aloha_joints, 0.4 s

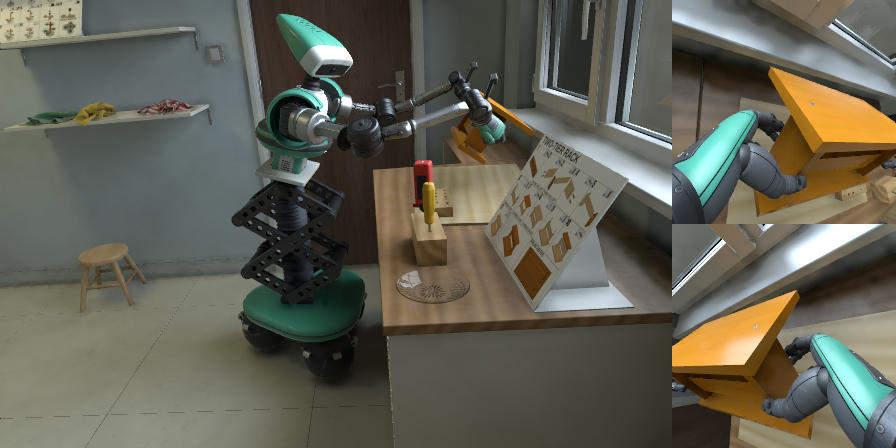R joints 94 37 -59 58 -71 72 -129, 698 -134 948, -26 89 -38, 85 2 -53, 63, tips 20 9 125, 22 88 125, 5 87 125, -10 43 56, -22 42 51. L joints 82 33 -35 64 -92 79 -123, 692 141 948, -21 -90 -39, -85 -3 53, 63, tips 21 -8 125, 24 -87 125, 5 -86 125, -11 -43 56, -22 -42 51. Torso joints 133. Base. Camera 519 -1814 1291, -19 92 -36, 98 17 -9
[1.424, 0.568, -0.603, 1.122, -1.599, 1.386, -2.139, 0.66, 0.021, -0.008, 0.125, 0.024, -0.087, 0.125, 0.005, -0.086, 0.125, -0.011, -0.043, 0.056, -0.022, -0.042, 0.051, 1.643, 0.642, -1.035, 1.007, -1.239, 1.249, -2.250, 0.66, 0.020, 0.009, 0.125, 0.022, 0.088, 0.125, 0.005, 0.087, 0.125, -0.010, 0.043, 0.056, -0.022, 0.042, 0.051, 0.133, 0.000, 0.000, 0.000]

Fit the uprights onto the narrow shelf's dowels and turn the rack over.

[1.425, 0.556, -0.577, 1.091, -1.542, 1.522, -1.912, 0.51, 0.025, -0.053, 0.112, 0.022, -0.061, 0.122, 0.005, -0.064, 0.120, -0.011, -0.044, 0.056, -0.021, -0.041, 0.051, 1.655, 0.641, -1.049, 0.981, -1.171, 1.377, -2.017, 0.50, 0.023, 0.053, 0.113, 0.022, 0.066, 0.123, 0.005, 0.063, 0.120, -0.011, 0.043, 0.056, -0.022, 0.042, 0.051, 0.133, 0.000, 0.000, 0.000]
